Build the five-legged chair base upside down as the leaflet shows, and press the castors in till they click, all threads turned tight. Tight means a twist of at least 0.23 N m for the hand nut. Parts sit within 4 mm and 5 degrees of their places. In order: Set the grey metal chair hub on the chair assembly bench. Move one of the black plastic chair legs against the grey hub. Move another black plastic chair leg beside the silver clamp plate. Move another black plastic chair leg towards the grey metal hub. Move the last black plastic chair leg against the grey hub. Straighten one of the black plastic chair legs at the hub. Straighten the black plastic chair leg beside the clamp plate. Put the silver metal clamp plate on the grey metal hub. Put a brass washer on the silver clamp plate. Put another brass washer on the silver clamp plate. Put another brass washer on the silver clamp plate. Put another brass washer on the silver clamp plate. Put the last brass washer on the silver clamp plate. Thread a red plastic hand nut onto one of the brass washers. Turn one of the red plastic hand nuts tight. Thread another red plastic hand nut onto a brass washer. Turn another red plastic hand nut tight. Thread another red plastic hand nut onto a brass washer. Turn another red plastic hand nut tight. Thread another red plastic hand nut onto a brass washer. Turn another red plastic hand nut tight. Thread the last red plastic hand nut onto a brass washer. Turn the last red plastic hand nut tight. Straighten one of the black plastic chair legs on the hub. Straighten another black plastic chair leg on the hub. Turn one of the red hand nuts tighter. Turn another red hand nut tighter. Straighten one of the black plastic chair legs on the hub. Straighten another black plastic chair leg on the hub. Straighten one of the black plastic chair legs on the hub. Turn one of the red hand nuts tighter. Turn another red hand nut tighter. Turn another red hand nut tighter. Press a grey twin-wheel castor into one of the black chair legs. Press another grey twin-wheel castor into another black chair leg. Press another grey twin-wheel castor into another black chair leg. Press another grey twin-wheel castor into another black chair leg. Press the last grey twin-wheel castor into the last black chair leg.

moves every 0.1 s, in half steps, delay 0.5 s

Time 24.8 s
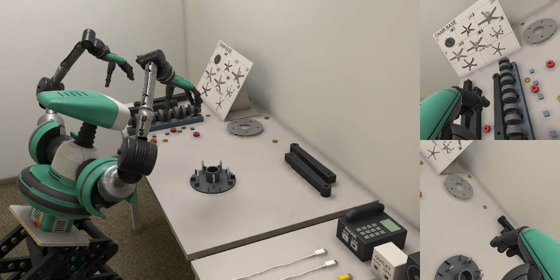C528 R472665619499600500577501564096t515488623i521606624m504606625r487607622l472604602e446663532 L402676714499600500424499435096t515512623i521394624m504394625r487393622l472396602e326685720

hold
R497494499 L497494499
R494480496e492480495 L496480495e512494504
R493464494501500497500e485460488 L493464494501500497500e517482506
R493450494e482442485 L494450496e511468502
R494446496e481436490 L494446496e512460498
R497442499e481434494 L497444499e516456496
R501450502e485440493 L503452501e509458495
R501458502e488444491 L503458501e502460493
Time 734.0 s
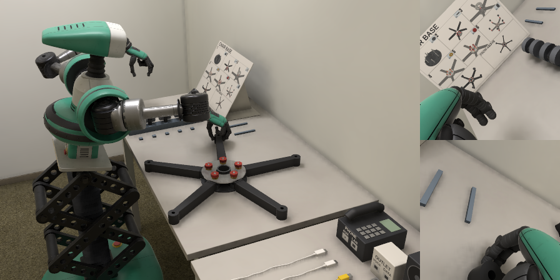C528 R505736697500600500600500503029t515525624i524568625m506568625r490540560l479539554e484663614 L413695792500600499401500488052t515487624i524419626m506420625r490460566l479461560e316670759

R506500500r499502499l500501499
R513500500
hold
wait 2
R504500499
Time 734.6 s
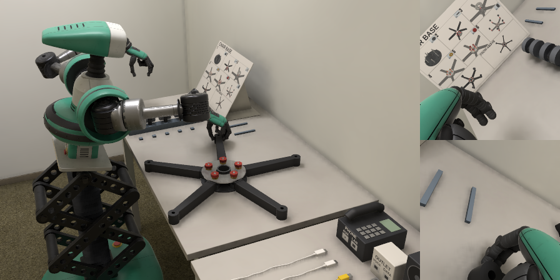C528 R505736697500600500600500503029t515525624i524568625m506568625r490542556l478541551e484663614 L413695792500600499401500488052t515487624i524419626m506420625r490460566l479461560e316670759

R506500500
hold
hold
hold
Rt500507499i500498500m500498500
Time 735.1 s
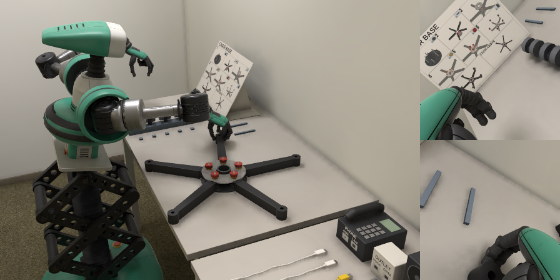C528 R506737697499600500600501504029t515524624i523568625m506567625r490543556l478542551e484664614 L413695792500600499401500488052t515487624i524419626m506420625r490460566l479461560e316670759

Rt500499500i500499500m500499500
Ri500501500m500501500
R502500499t500499500i500502500m500502500
Rt500499500i500503500m500503500
Rt500498500i500503500m500504500
Rt500492500i500508500m500509500r500498504l500499503
Rt500491499i500509500m500509500r500499504
Rt500494500m500507500r500498507l501498506
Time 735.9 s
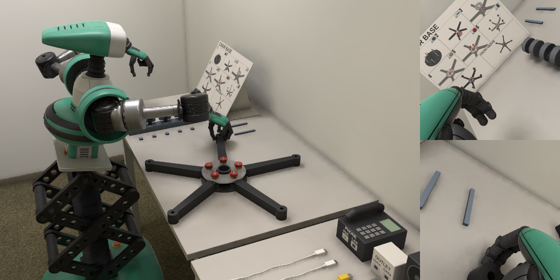C528 R507736697500600500600500503032t515522625i524568625m506567625r490543556l478542551e484664614 L413695792500600499401500488052t515487624i524419626m506420625r490460566l479461560e316670759

Rt500499500r500500504l501499504
Rr500501503l500500503
Rr500500502l500500502
Rr500500502l501499502
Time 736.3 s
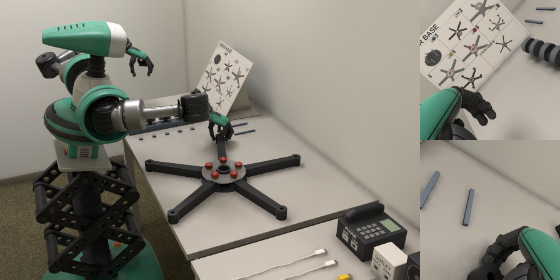C528 R507737697500600500600500503040t515518625i524573625m506573625r490542557l478541551e484664614 L413695792500600499401500488052t515487624i524419626m506420625r490460566l479461560e316670759

Rl501499502
Rr500499501
Rr500499501
R500490500
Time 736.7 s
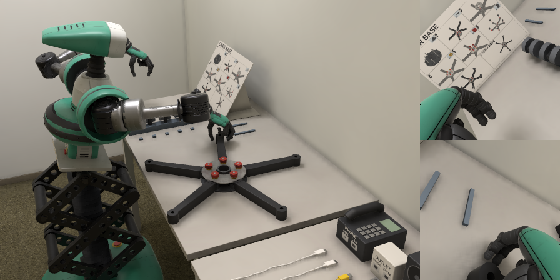C528 R507737697500600500600500503052t515513624i524580625m507580625r490542563l478540558e484664614 L413695792500600499401500488052t515487624i524419626m506420625r490460566l479461560e316670759

R500474500
R499460498
R499450498
R499450498
R500456500e498476494
R500472500500500500500
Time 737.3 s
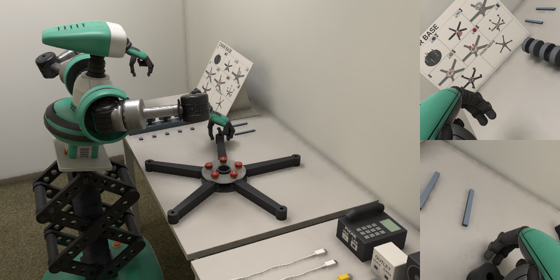C528 R507735697500600500600500503052t515513624i524580625m507580625r490541566l479539560e484663614 L413695792500600499401500488052t515487624i524419626m506420625r490460566l479461560e316670759

R500486500
R500496500
hold
hold
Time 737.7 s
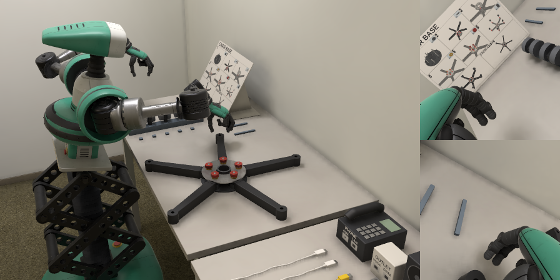C528 R507725697499600500600501503052t515513624i524580625m507580625r490540566l479539560e484660612 L413695792500600499401500488052t515487624i524419626m506420625r490460566l479461560e316670759

R498520501
R498540501
R498548501
R500544500
R498542501e501514508
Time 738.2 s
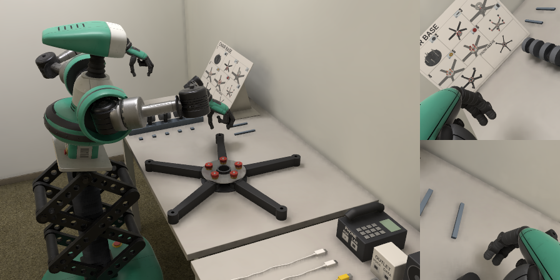C528 R507723697500600500600500503052t515513624i524580625m507580625r490540566l479539560e484657612 L413695792500600499401500488052t515487624i524419626m506420625r490460566l479461560e316670759

R498536501
R500522500
hold
hold
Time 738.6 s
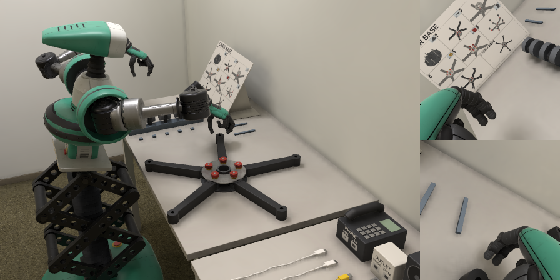C528 R507729697500600500600500503052t515513624i524580625m507580625r490540566l479539560e484661613 L413695792500600499401500488052t515487624i524419626m506420625r490460566l479461560e316670759

hold
Rt500506500i500495500m500495500
Rt500511500i500489500m500489500
Rt500512500i500488500m500488500
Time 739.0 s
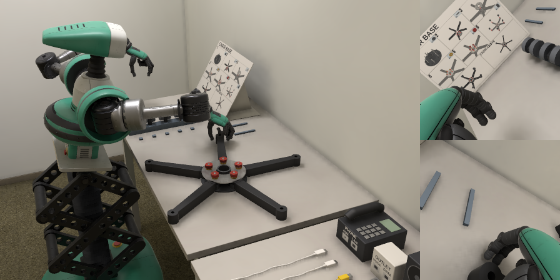C528 R507736697500600500600500503052t515513624i524580625m507580625r490540566l479539560e484664614 L413695792500600499401500488052t515487624i524419626m506420625r490460566l479461560e316670759

Rt500511500i500490500m500489500
Rt500501500i500501500m500501500
Rt500505498i500501499m500502499r500500498l500501498
Rt501510497i499498499m500499498r500500497l501500497
Rr500500497l501500497
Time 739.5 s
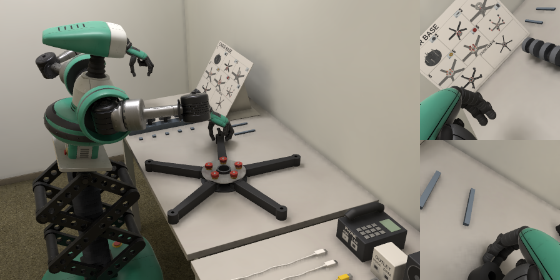C528 R507737697500600500600500503037t515521624i524572625m507572625r490540566l479539560e484664614 L413695792500600499401500488052t515487624i524419626m506420625r490460566l479461560e316670759

Rt501512497i499494499m500495499r500500497l501500497
Rr500500497
Ri500494499m499495499r500500497l500500498
Rr500501497l500500498
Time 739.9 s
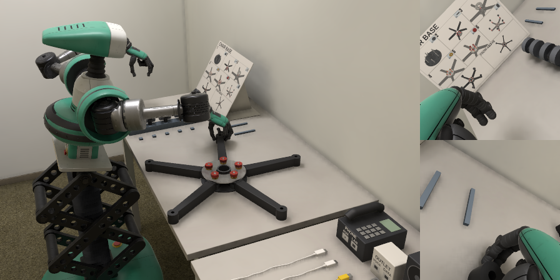C528 R507737697500600500600500503031t515523624i524569625m507570625r490541564l479539558e484664614 L413695792500600499401500488052t515487624i524419626m506420625r490460566l479461560e316670759

Rl500501498
Rm500496499r500501498l500501498
hold
Rr500501498l500501499
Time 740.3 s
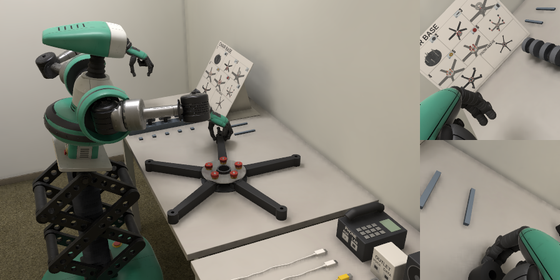C528 R507737697500600500600500503029t515525624i523568625m507568624r490540561l479539555e484664614 L413695792500600499401500488052t515487624i524419626m506420625r490460566l479461560e316670759

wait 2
R504500499
R508500499
R513498500
R513498500
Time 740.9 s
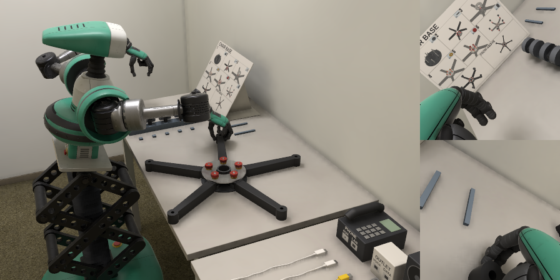C528 R507737697500600500600500503029t515524624i524568625m506568624r490542557l478541552e484664614 L413695792500600499401500488052t515487624i524419626m506420625r490460566l479461560e316670759

hold
hold
hold
R504500500
hold
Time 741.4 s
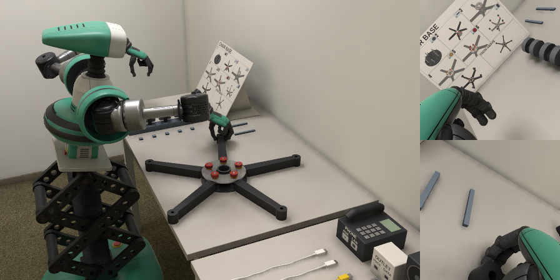C528 R508737697500600500600500504029t515524624i524567625m506567624r490542556l478541552e484664614 L413695792500600499401500488052t515487624i524419626m506420625r490460566l479461560e316670759

R504498500
hold
hold
hold
Rt500507499i500498500m500499500
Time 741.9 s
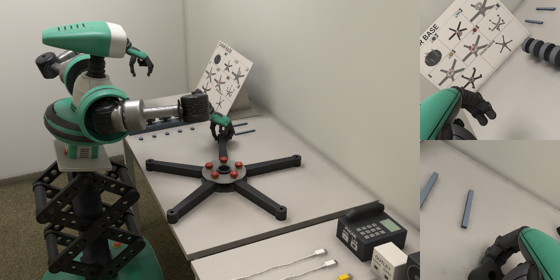C528 R509737697500600500600500503029t515524624i524567625m506567624r490542556l478541552e484664614 L413695792500600499401500488052t515487624i524419626m506420625r490460566l479461560e316670759

Rt500499500i500499500m500499500
Ri500501500m500501500
Rt500499500i500502500m500502500
Rt500499500i500503500m500503500
Rt500498500i500503500m500503500
Rt500492500i500510500m500509500r500500503l500499502
Rt500491500i500510500m500510501r500499504l501497503
Rt500495500r500497504l501499505
Rt500499500r500499505
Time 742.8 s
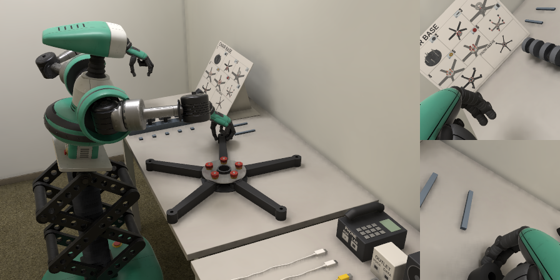C528 R509737697500600500600500503032t515521624i524568625m506568624r490542556l478541552e484664614 L413695792500600499401500488052t515487624i524419626m506420625r490460566l479461560e316670759

Rr500500504l500500502
Rr500501503l500500502
Rr500500502
Rr500500502l500500502
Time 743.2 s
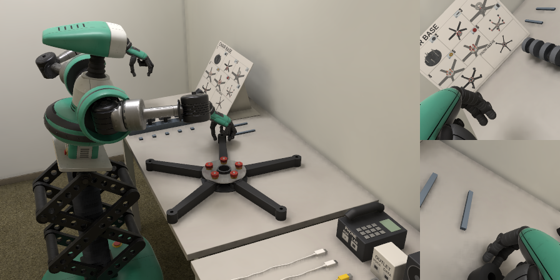C528 R510737697500600500600500503049t515514624i524578625m506577625r490542559l478540553e484664614 L413695792500600499401500488052t515487624i524419626m506420625r490460566l479461560e316670759

hold
hold
R500492500
R499476498
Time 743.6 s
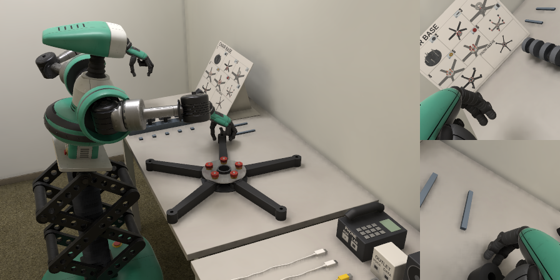C528 R510737697500600500600500503052t515513624i524580625m506580625r490541565l479539558e484664614 L413695792500600499401500488052t515487624i524419626m506420625r490460566l479461560e316670759

R499458498
R500448500499500498500
R500450500e497472497
R500458500
R500470500
hold
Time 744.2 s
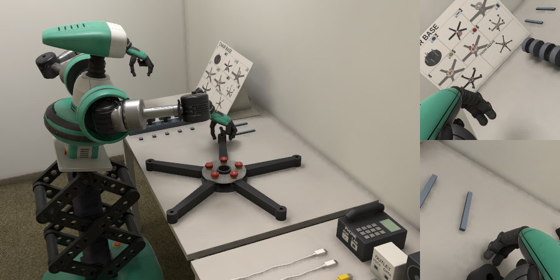C528 R510736697500600500600500503052t515513624i524580625m506580625r490540566l479539559e484663614 L413695792500600499401500488052t515487624i524419626m506420625r490460566l479461560e316670759

hold
hold
hold
R502476489500504500500
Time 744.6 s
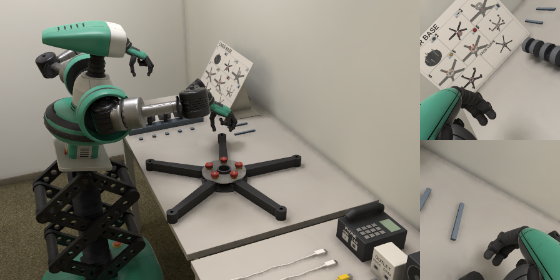C528 R510726697501600500600499503052t515513624i524580625m506580625r490540566l479539559e484658613 L413695792500600499401500488052t515487624i524419626m506420625r490460566l479461560e316670759

R507456474500510500500
R519456446500520500500
R526472420500530500500e497484446
R531486404500536500500e495488440
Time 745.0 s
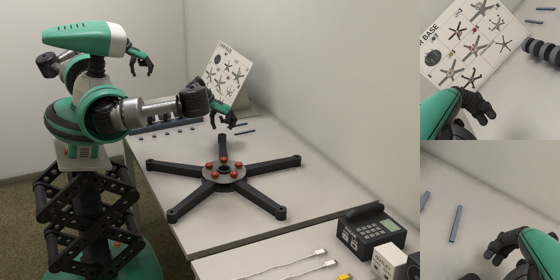C528 R510723697500600500600500503052t515513624i524580625m506580625r490540566l479539559e484658612 L413696792500600499401499488052t515487624i524419626m506420625r490460566l479461560e316670759

R534494400500538500500e494498436
R533498398498538501500e491498440
R532500397498538501500
R533498398500538500500
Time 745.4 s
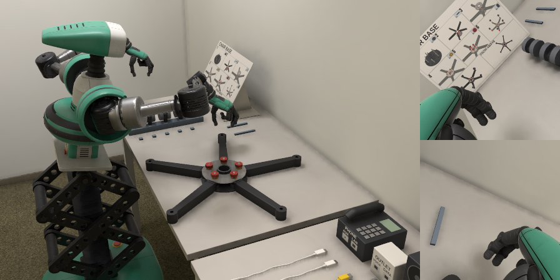C528 R512716689500600500600500493052t515513624i524580625m506580625r490540566l479539559e483655608 L413696792500600499401500488052t515487624i524419626m506420625r490460566l479461560e316670759

R533502398498538501500
R533500398498538501500e483502447
R533500398498538501500
R532498401500536500500
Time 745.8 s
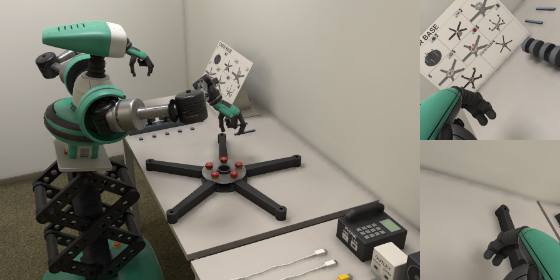C528 R518715668501600500594500466052t515513624i524580625m506580625r490540566l479539559e482654594 L413695792500600499401500488052t515487624i524419626m506420625r490460566l479461560e316670759

R530500408500534500500
R524500427498528501500
R516500450498520501500
R507500474
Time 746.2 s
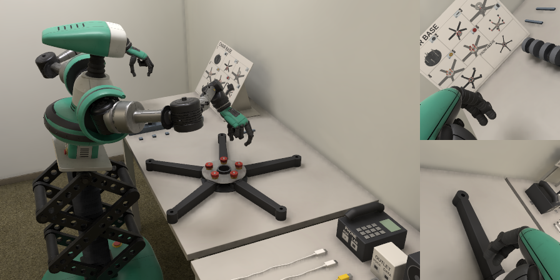C528 R525715647500600500581500442052t515513624i524580625m506580625r490540566l479539559e479655582 L413696792500600499401500488052t515487624i524419626m506420625r490460566l479461560e316670759

R503500490499504498500
Re501494504
hold
hold
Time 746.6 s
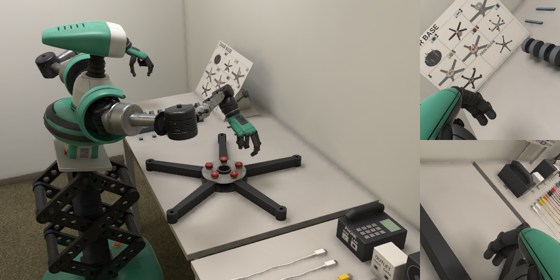C528 R530715629500600500566500425052t515513624i524580625m506580625r490540566l479539559e475657573 L413695792500600499401500488052t515487624i524419626m506420625r490460566l479461560e316670759

B500500501
R498498501 B500499508
B499496520
B498494535
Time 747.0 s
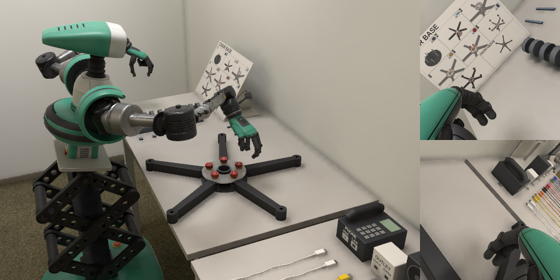C528 R531715627501600500564500423052t515513624i524580625m506580625r490540566l479539559e474657572 L413696792500600499401499488052t515487624i524419626m506420625r490460566l479461560e316670759

B497492549
B497490560
B497488568
B497487573
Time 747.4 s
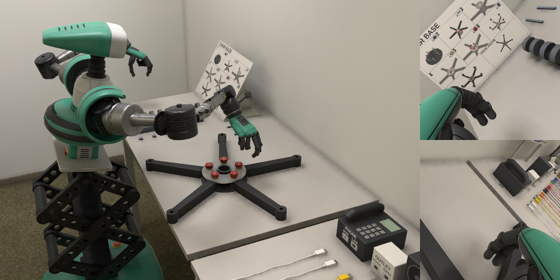C528 R531715628501600500564500424052t515513624i524580625m506580625r490540566l479539559e475657573 L412695792500600499401500488052t515487624i524419626m506420625r490460566l479461560e315671759

B497487575
B497487574
B497488569
B497490560
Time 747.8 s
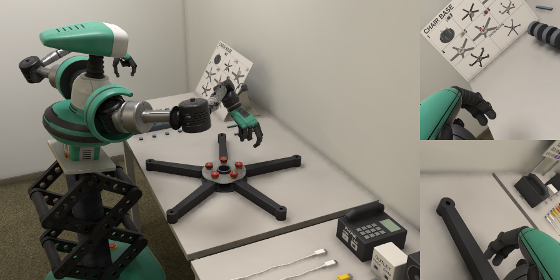C528 R533715649501600500576500435052t515513624i524580625m506580625r490540566l479539559e485657583 L389695793500600499404500472052t515487624i524419626m506420625r490460566l479461560e302671747

B498492548
B498494535
B499497521
hold
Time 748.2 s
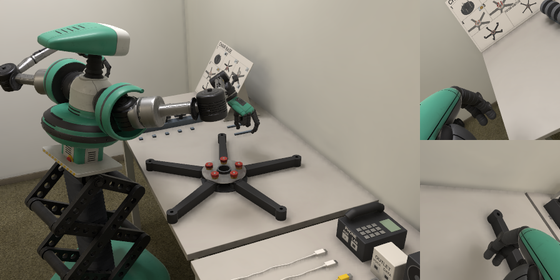C528 R532715675501600500587500450052t515513624i524580625m506580625r490540566l479539559e498657603 L364695788500600499411500454052t515487624i524419626m506420625r490460566l479461560e284671724

hold
hold
hold
hold
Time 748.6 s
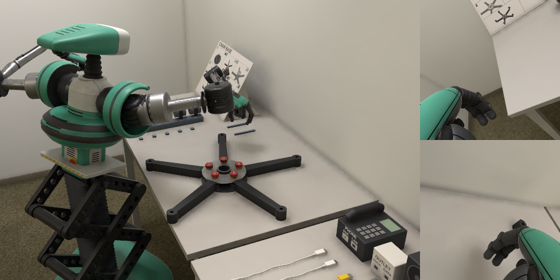C528 R527715695501600500593500464052t515513624i524580625m506580625r490540566l479539559e505657618 L343695781500600499419500441052t515487624i524419626m506420625r490460566l479461560e275671706

R521502482500510500500
R543506461500522500500
R565508440500532500500
R578510429500536500500
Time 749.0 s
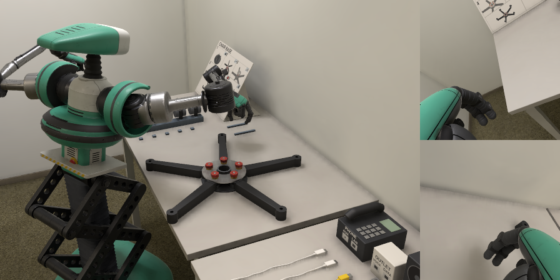C528 R527715696501600500594499465052t515513624i524580625m506580625r490540566l479539559e505657620 L342696781500600499420500441052t515487624i524419626m506420625r490460566l479461560e275671704

R587510423500540500500e498506467
R586512421500540500500e499504479
R587510423500542500500e498506484
R584510422500542500500e499504492
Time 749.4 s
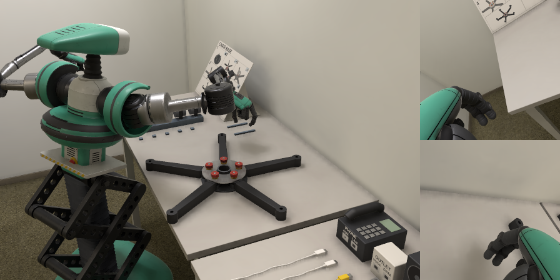C528 R531715692501600500591500458052t515513624i524580625m506580625r490540566l479539559e505658618 L342696781500600499420500441052t515487624i524419626m506420625r490460566l479461560e275671704

R584514420500540500500
R584514422498540501500
R586512426498540501500
R581510430499538498500
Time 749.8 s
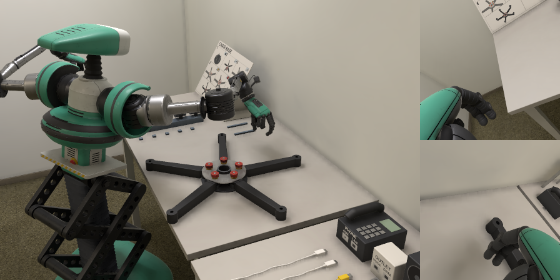C528 R550718674500600500573500432052t515513624i524580625m506580625r490540566l479539559e505660611 L343695781500600499420500441052t515487624i524419626m506420625r490460566l479461560e275671704

R562508443499530498500
R544506458499522498500
R523502481
R509500495
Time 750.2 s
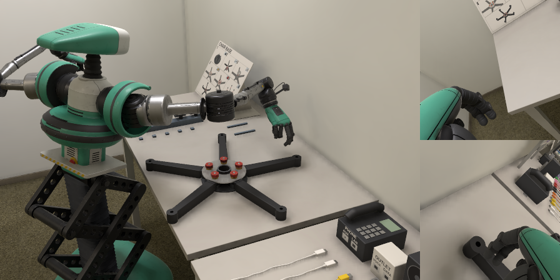C528 R568721657499600500549501413052t515513624i524580625m506580625r490540566l479539559e505661611 L343695781500600499420500441052t515487624i524419626m506420625r490460566l479461560e275670704

R500500500499500498500
hold
hold
hold
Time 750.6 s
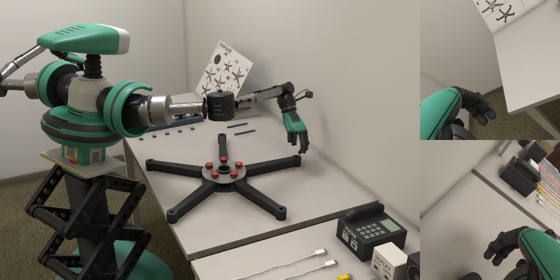C528 R580722646499600500531500405052t515513624i524580625m506580625r490540566l479539559e506664617 L343695781500600499420500441052t515487624i524419626m506420625r490460566l479461560e275670704

hold
R501500502
hold
R501500502
hold
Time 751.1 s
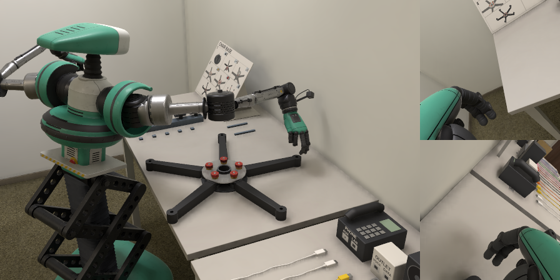C528 R580722646500600500530500405052t515513624i524580625m506580625r490540566l479539559e506664618 L343695781500600499420500441052t515487624i524419626m506420625r490460566l479461560e275670704

hold
R494518500
R489538500501500502500
R491548499e499510498
R496546500
R498542501
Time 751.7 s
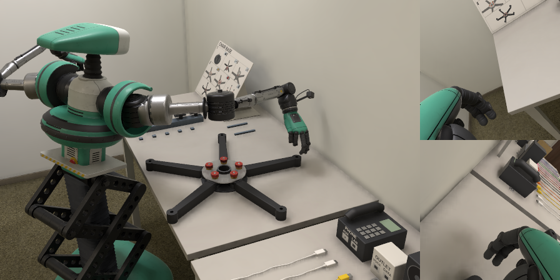C528 R580722646500600500530500405052t515513624i524580625m506580625r490540566l479539559e506664618 L343695781500600499420500441052t515487624i524419626m506420625r490460566l479461560e275670704

R498536501
R500520500
R500506500
hold
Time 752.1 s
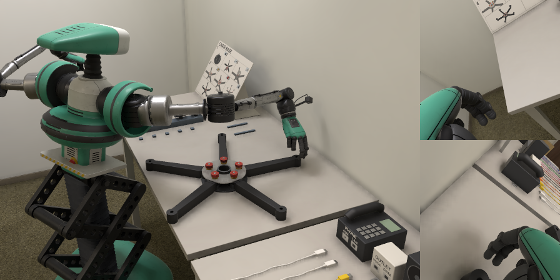C528 R579729646500600500530500405052t515513624i524580625m506580625r490540566l479539559e506666618 L343695781500600499420500441052t515487624i524419626m506420625r490460566l479461560e275670704

hold
Rt500503500i500497500m500497500
R500500500t500509500i500492500m500491500
Rt500512500i500488500m500488500
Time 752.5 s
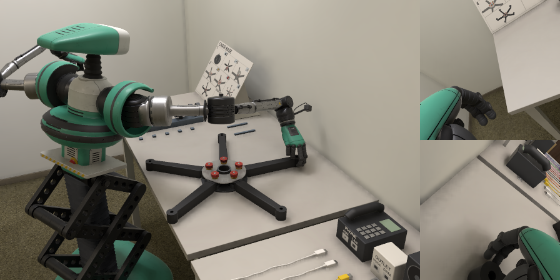C528 R579736646500600500530500405052t515513624i524580625m506580625r490540566l479539559e506669619 L343695781500600499420500441052t515487624i524419626m506420625r490460566l479461560e275671704

Rt500511500i500488500m500488500
Rt500509500i500495500m500494500
Rt500499500m500499500
Rt501504498i499498499m500497498r500500499
Rt501510498i499495499m500495498r500500497l500500498
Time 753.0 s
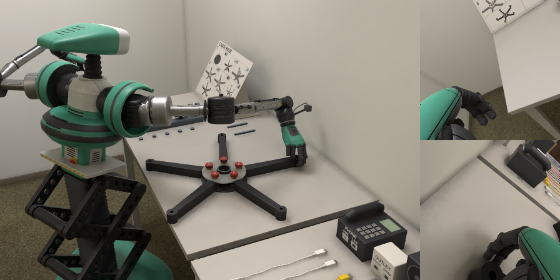C528 R579736646500600500530500405046t515516624i524577625m506576626r490540566l479539559e506669619 L343695781500600499420500441052t515487624i524419626m506420625r490460566l479461560e275671704

Rt501514497i499494499m500493498l501500497
Rt501513497m500494498r500500497
Rt501513497i499493499m500492498r500500497l501501497
Ri499493498
Rr499500497l500500498
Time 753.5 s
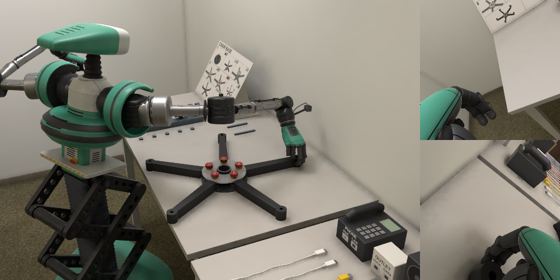C528 R579736646500600500530500405031t515522625i524568625m506568626r490540566l479539559e506669619 L343695781500600499420500441052t515487624i524419626m506420625r490460566l479461560e275670704

Rm500493497l500500498
Rr500501497l500500498
hold
Rr500501498l500501498
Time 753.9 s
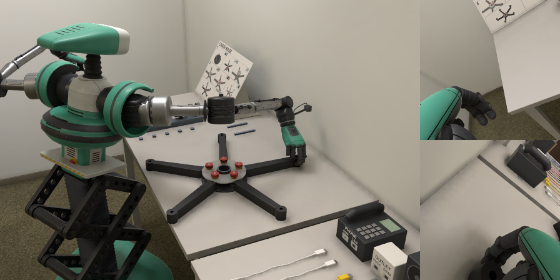C528 R579736646500600500530500405029t515524624i524567626m506567626r491540562l479539556e506669619 L343695781500600499420500441052t515487624i524419626m506420625r490460566l479461560e275671704

hold
hold
R501498497r500501499l500501499
R500498496
R500500496
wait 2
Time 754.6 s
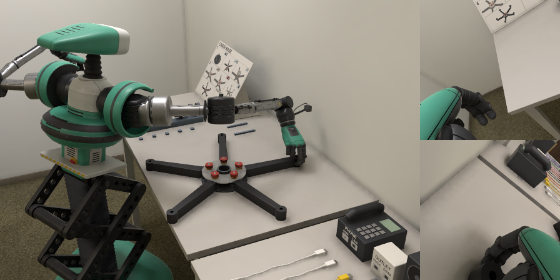C528 R579736646500600500530500405028t515524624i524567625m506567625r490541557l478541551e506669619 L343695781500600499420500441052t515487624i524419626m506420625r490460566l479461560e275671704

hold
hold
R501498497
R500498496
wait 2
